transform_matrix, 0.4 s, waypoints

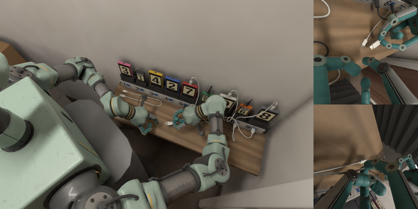R 444 -56 841, -52 44 -73, -56 47 68, 12, tips 0 28 100, 7 0 140, -8 0 141. L 373 5 859, 52 -44 -73, 56 -48 68, 10, tips 0 0 147, 16 -10 108, -17 -10 109. Base. Camera 169 -295 1705, 28 39 -88, 75 -66 -5
right matrix: -0.650 -0.556 -0.517 0.444 -0.760 0.475 0.445 -0.056 -0.002 0.682 -0.731 0.841; gripper: 0.012; thumb: 0.000 0.028 0.100; index: 0.007 0.000 0.140; middle: -0.008 0.000 0.141
left matrix: 0.649 0.558 0.517 0.373 0.761 -0.478 -0.439 0.005 0.002 0.678 -0.735 0.859; gripper: 0.010; thumb: 0.000 0.000 0.147; index: 0.016 -0.010 0.108; middle: -0.017 -0.010 0.109
base: 0.000 0.000 0.000

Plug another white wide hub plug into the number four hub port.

right matrix: -0.650 -0.556 -0.517 0.436 -0.760 0.474 0.445 -0.041 -0.002 0.683 -0.731 0.838; gripper: 0.010; index: -0.006 -0.001 0.133; middle: 0.005 -0.002 0.133
left matrix: 0.608 0.580 0.543 0.373 0.794 -0.418 -0.442 0.017 -0.030 0.699 -0.714 0.867; thumb: 0.000 -0.001 0.147; index: 0.016 -0.010 0.109; middle: -0.017 -0.010 0.108
